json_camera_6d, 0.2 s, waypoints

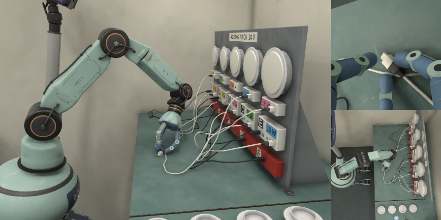R -14 149 995, -32 89 -33, 42 44 79, 26, tips 0 -21 146, 18 10 147, -18 11 147. Base. Camera 1252, -4 -96 -29
{"arm": {"position": [-0.014, 0.149, 0.995], "rotation": [-0.846, -0.116, 0.520, 0.424, 0.445, 0.789], "gripper": 0.026, "thumb": [0.000, -0.021, 0.146], "index": [0.018, 0.010, 0.147], "middle": [-0.018, 0.011, 0.147]}, "base": [0.000, 0.000, 0.000]}

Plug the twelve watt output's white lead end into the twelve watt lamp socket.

{"arm": {"position": [-0.018, 0.151, 0.996], "rotation": [-0.846, -0.116, 0.521, 0.425, 0.444, 0.789], "gripper": 0.026, "thumb": [0.000, -0.021, 0.147], "index": [0.018, 0.010, 0.147], "middle": [-0.018, 0.011, 0.147]}, "base": [0.000, 0.000, 0.000]}
